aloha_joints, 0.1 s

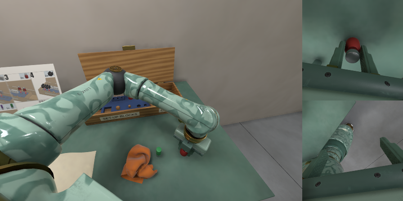R joints 140 74 -102 139 161 -123 110, 298 -285 1107, 0 0 -100, 0 -100 0, 110. L joints 92 12 -99 105 112 -99 111, 386 -7 891, 0 1 -100, -25 -97 -1, 31. Torso joints 306. Base. Head 26 43. Camera 154 36 1347, 66 32 -68, 43 -90 0
[1.609, 0.203, -1.734, 1.839, 1.947, -1.722, 1.934, 0.28, 2.442, 1.292, -1.784, 2.434, 2.817, -2.154, 1.912, 1.00, 0.306, 0.000, 0.000, 0.000, 0.449, 0.750]

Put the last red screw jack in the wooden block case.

[1.662, 0.207, -1.711, 1.860, 2.014, -1.748, 1.952, 0.00, 2.444, 1.292, -1.784, 2.434, 2.819, -2.155, 1.913, 1.00, 0.305, 0.000, 0.000, 0.000, 0.446, 0.749]
